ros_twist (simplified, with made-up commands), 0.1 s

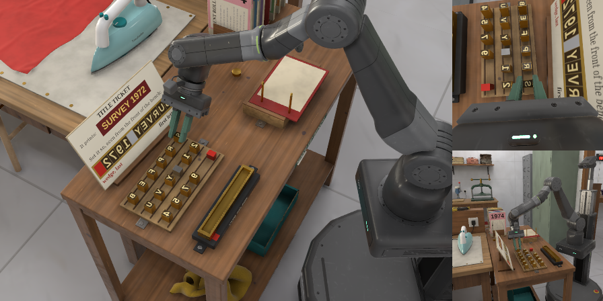R 646 -129 49, 28 46 -85, 86 -51 0, 20. Base. Camera 533 725 1124, -1 -60 -80, -100 2 -1

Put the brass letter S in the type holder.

twist: {linear: {x: -0.105, y: 0.069, z: 0.103}, angular: {x: 0.05, y: 0.08, z: 0.00}}
gripper: {position: 0.012}
cmd_vel: {linear: {x: 0.000, y: 0.000}, angular: {z: 0.00}}
